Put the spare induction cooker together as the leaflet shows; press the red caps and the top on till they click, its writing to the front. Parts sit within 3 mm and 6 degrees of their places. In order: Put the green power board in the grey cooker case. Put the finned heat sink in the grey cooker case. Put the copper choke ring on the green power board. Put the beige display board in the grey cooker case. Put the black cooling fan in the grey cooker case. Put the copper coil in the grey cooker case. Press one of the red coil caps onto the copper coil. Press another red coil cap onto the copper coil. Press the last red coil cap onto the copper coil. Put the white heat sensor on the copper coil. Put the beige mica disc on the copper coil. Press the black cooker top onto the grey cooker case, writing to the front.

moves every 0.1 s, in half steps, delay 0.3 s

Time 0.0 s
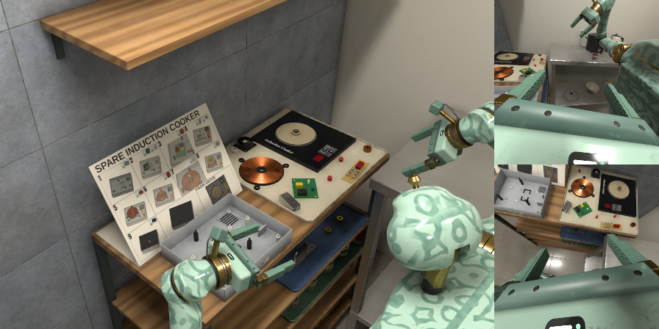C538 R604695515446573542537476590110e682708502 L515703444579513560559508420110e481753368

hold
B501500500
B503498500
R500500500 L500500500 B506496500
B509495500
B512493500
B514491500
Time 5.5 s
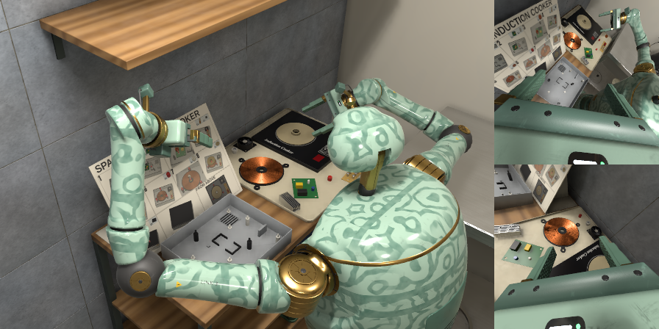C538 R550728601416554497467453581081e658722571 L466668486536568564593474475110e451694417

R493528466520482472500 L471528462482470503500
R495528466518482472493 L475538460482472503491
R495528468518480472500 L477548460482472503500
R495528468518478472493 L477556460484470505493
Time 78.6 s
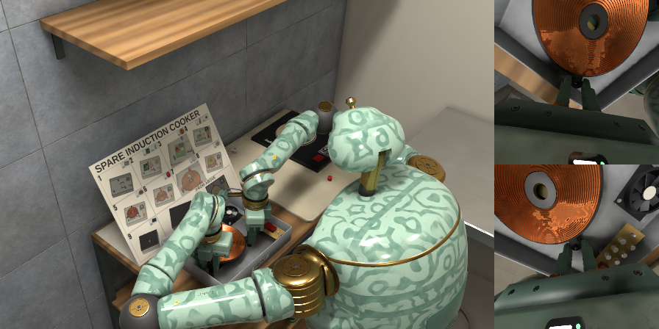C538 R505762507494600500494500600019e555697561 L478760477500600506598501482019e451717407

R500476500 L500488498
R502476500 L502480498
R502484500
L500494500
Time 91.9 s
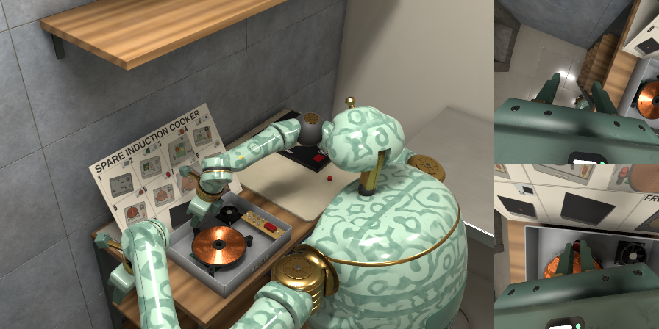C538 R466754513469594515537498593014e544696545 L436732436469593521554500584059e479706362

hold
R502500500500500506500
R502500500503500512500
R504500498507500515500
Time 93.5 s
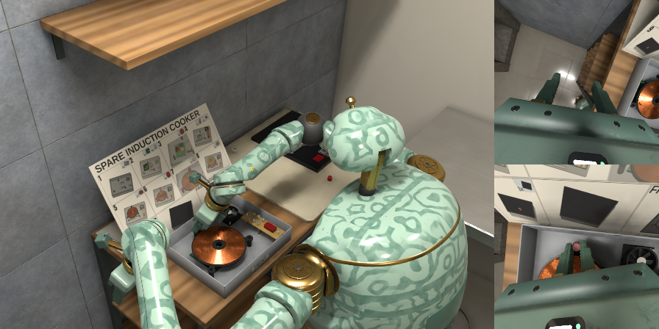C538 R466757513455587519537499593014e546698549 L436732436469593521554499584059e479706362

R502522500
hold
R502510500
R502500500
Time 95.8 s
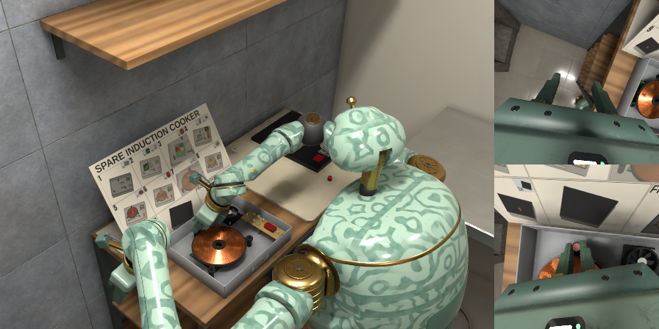C538 R466758513454587519537499593014e546699549 L436731436469593521554499584059e479706362

R504518500
R504510500
R504500500
R504494500
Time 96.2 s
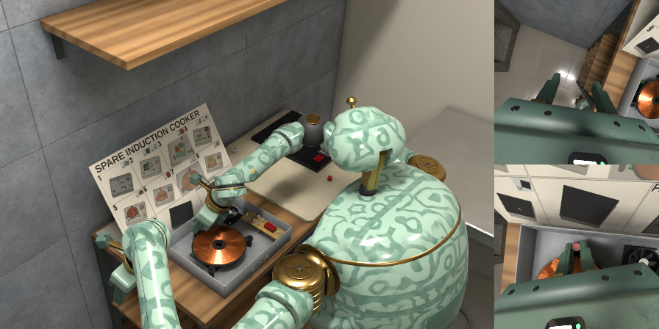C538 R466758513454586519537499593014e546699549 L436732436469593521554500584059e479706362

R504492500
hold
hold
hold
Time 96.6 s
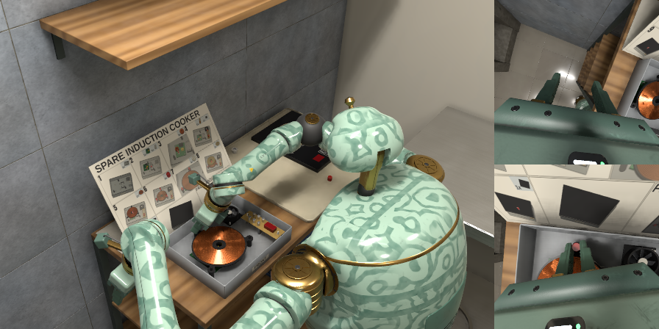C538 R466758514456588519537499593014e546699549 L435732436469593521554499584059e479706362

R502494498500500500511
hold
hold
hold
hold
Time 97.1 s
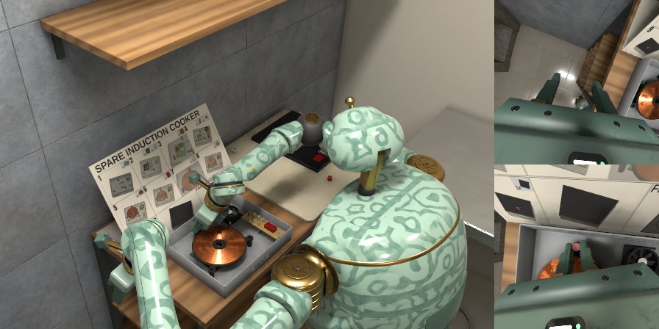C538 R466758514456588519537498593016e546699549 L436732436469593521554499584059e479706362

hold
hold
R500480500
R504458504
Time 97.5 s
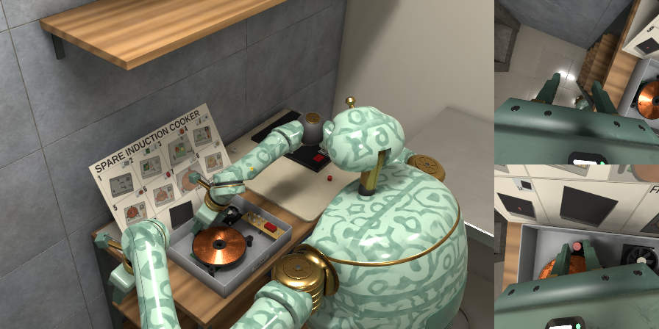C538 R466757513456588519537499593025e546698549 L436732436469593521554499584059e479706362

R525448516500502498500
R549452532
R572470546498502496500
R589490557496502494503
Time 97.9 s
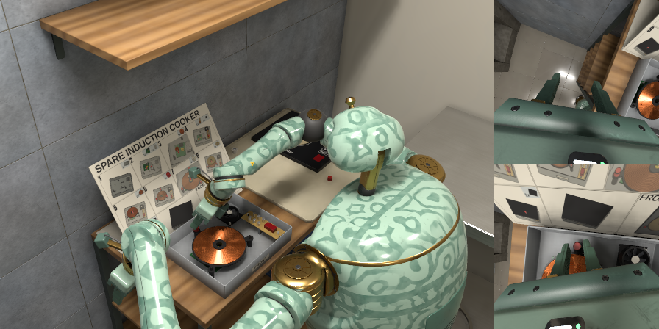C538 R467752514456588519537499593025e546696549 L436732436469593521554499584059e479706362

R595498562498504494500
R597500562498504494500
R597502562498502494500
R597502562498502494500
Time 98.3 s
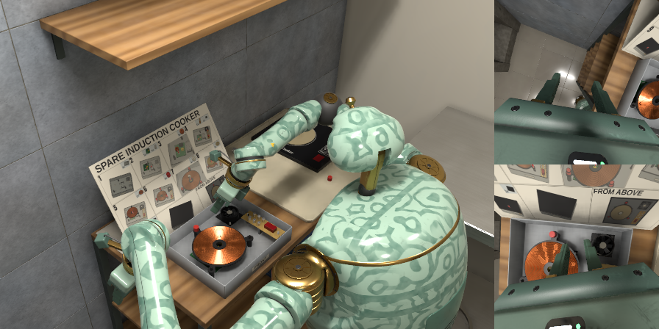C538 R483746524459589518539500592028e557690561 L436732436469593521554499584059e479706362

R597502562497504492500
R597500562497504492503
R597500562497504492500
R597502562498504494504
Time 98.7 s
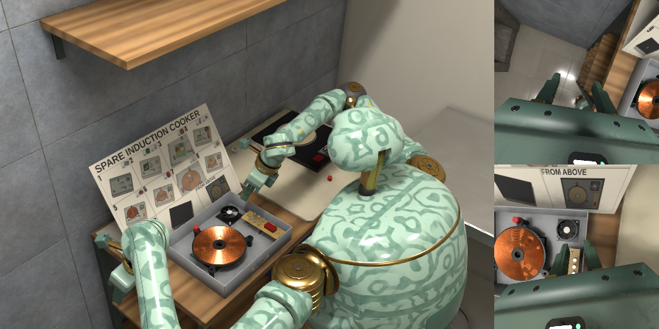C538 R504746538462591517541500591028e576689575 L436732436469593521554499584059e479706362

R595504562498504494500
R595504562498504494500
R597508560497504492500
R597512560
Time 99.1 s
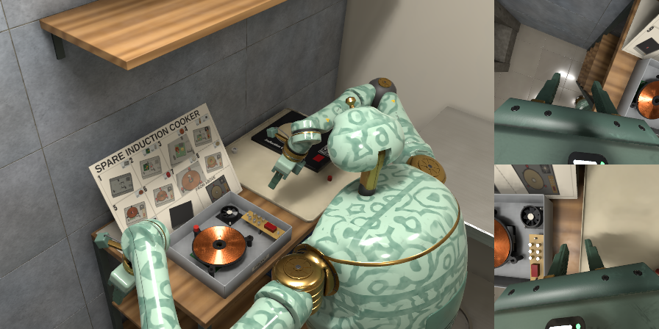C538 R525746551466592516543500590032e599690584 L436732436469593521554499584059e479706362

R595516562498502494500
R595518562498504494500
R595522560500504494500
R589524557500504494500
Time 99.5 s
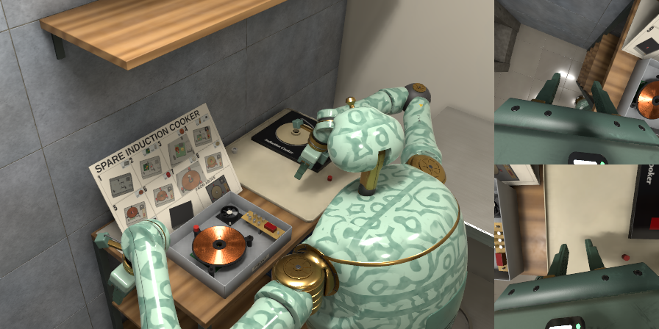C538 R545748564469594515545501589032e625695585 L436732436469593521554499584059e479706362

R572520544500502494500
R551516532500502496500
R525508516
R508502505500500498500
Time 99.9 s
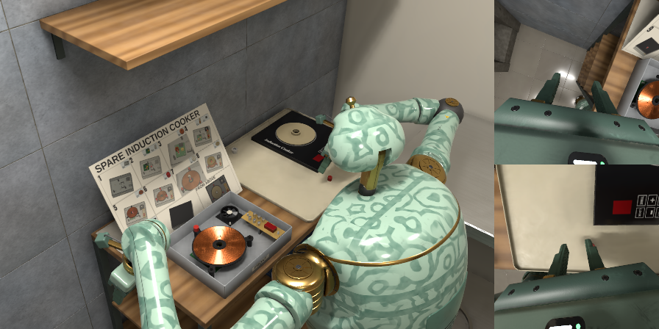C538 R564753577473595514548500588032e649703578 L436732436469593521554499584059e479706362

R502500500500500498500
hold
R500502500
R500516500
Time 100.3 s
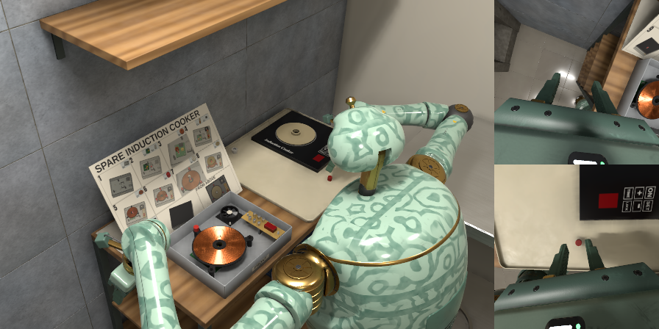C538 R569754580474596514548500588032e656706574 L436732436469593521554499584059e479706362

R502532502
R502538500
R502536500
R502532500
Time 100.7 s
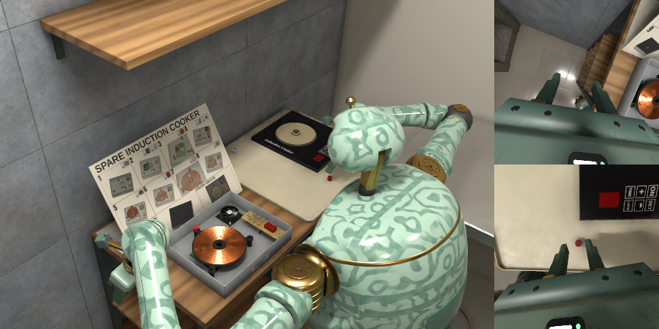C538 R569757580475596514548500588032e655706575 L436732436469593521554499584059e479706362

R502526500
R500514498
R500504498
hold
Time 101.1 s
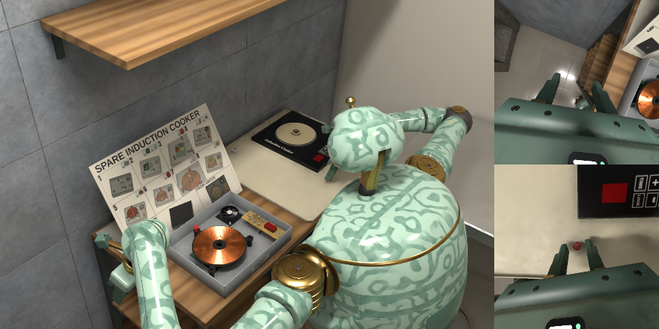C538 R569764580475596514548500588032e656708574 L436732436469593521554499584059e479706362

hold
R500498500500500500469
hold
hold
hold
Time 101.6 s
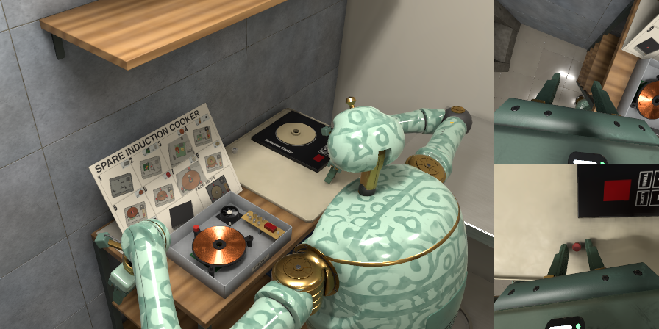C538 R569766580475596514548500588032e655708575 L436732436469593521554499584059e479706362

hold
R502500500
hold
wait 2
R500478500
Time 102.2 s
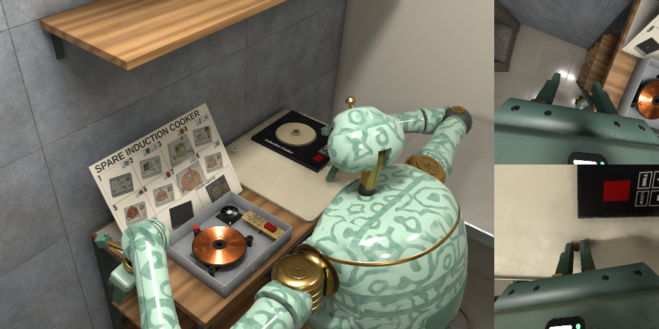C538 R569766580475596514548500588014e655708575 L436732436469593521554499584059e479706362

R498454498
R491432491500498500500
R482418481500496500500e479470512 Le502500500
R465432459500492500500e458460522
R445458436500488498500e432456532
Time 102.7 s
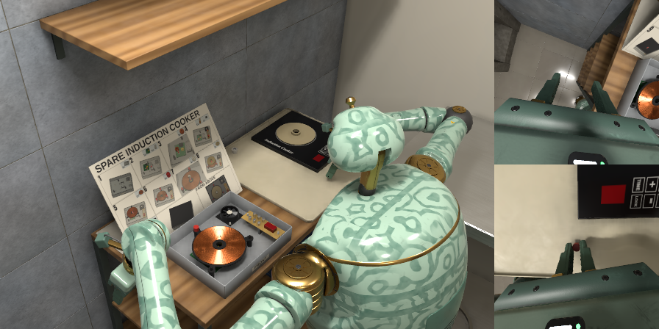C538 R569761580475596514548500588014e656707574 L436732436469593521554500584059e479706362

R434480425500484498500e413456535
R431494421498484500500
R431498417498482502500
R431500419498482502500
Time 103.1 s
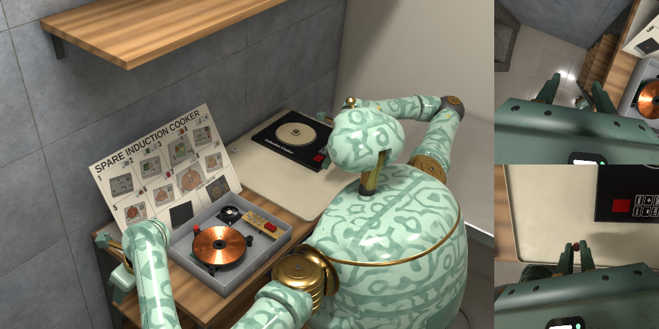C538 R562747571474596513543499590014e646700579 L436732436469593521554500584059e479706362

R429500419498484500500
R429500419498484500500
R431500417500484502500e385476491
R431500417500484502500
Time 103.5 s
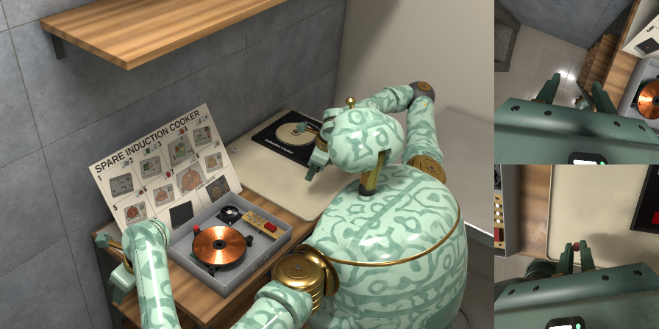C538 R547746555473596510531499595014e624692585 L436732436469593521554500584059e479706362

R431500419498482502500
R429500419498482502500
R429498419498484502500
R429498419500484502500
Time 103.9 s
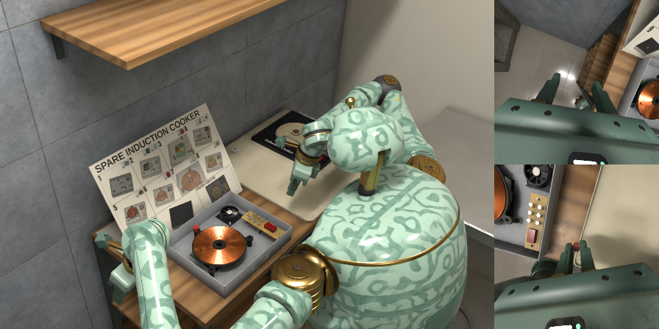C538 R531746537473596508520498598014e599687583 L436732436469593521554500584059e479706362

R429498419500484502500
R433502421498484502500
R449520440498488502500
R465536461498492504500
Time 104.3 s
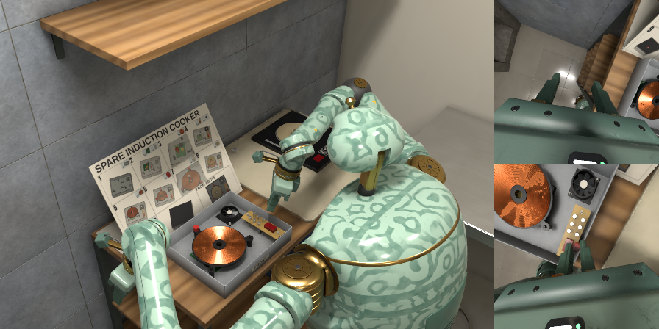C538 R516746520472596504508498600014e576686575 L436732436469593521554500584059e479706362

R482540481
R494534495
R500520500
hold
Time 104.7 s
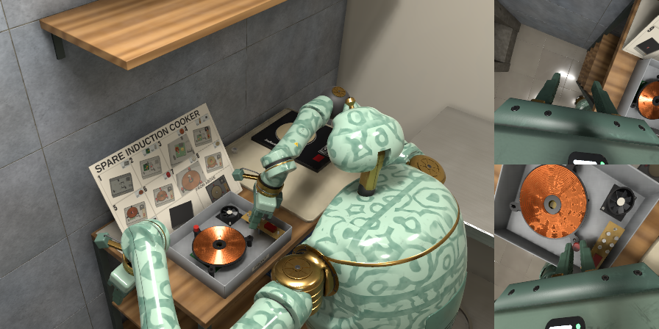C538 R505750507471596502499498600014e562688565 L436732436469593521554500584059e479706362

hold
hold
R500502500
R500508498
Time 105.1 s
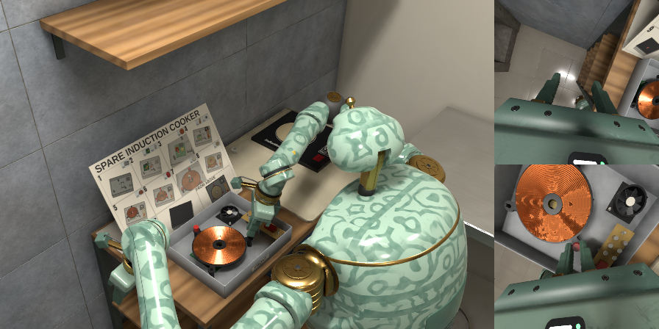C538 R504755506470595501498498600014e561691565 L436732436469593521554499584059e479706362

R500512498
R500512500
R502512500502500498500
R502510500
R500506500500500500500
